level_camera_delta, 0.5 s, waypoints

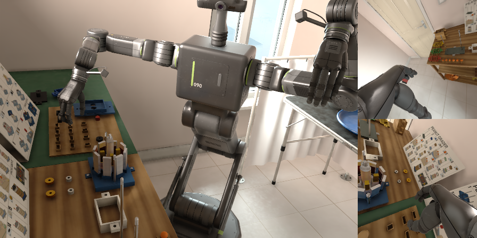R -339 645 1164, 4 100 6, -46 7 -88, 56, tips 15 11 125, 24 82 126, 7 82 126, -10 40 66, -21 39 59. L 388 339 840, 0 100 0, 40 0 91, 96, tips 15 12 123, 21 -106 124, 4 -106 125, -13 -107 122, -28 -104 102. Base. Camera 816, 4 47 88, 100 -8 0

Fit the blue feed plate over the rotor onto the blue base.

R429538687509551492500t500500500i500500500m500500500r500500500l501500499 L500499501500500500500 B500500500
